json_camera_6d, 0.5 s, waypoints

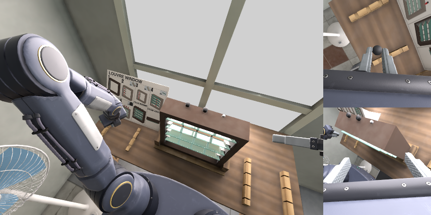R 358 92 402, -50 2 87, 86 15 49, 110. L -241 82 734, -21 42 88, 80 -44 40, 19. Base. Camera 818, 0 -62 -78
{"right": {"position": [0.358, 0.092, 0.402], "rotation": [0.122, -0.988, 0.089, 0.859, 0.151, 0.490], "gripper": 0.110}, "left": {"position": [-0.241, 0.082, 0.734], "rotation": [-0.557, -0.792, 0.248, 0.803, -0.439, 0.403], "gripper": 0.019}, "base": [0.000, 0.000, 0.000]}

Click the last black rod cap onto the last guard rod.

{"right": {"position": [0.358, 0.092, 0.402], "rotation": [0.123, -0.988, 0.089, 0.859, 0.151, 0.489], "gripper": 0.110}, "left": {"position": [-0.108, 0.011, 0.612], "rotation": [-0.105, -0.913, 0.393, 0.993, -0.078, 0.084], "gripper": 0.000}, "base": [0.000, 0.000, 0.000]}
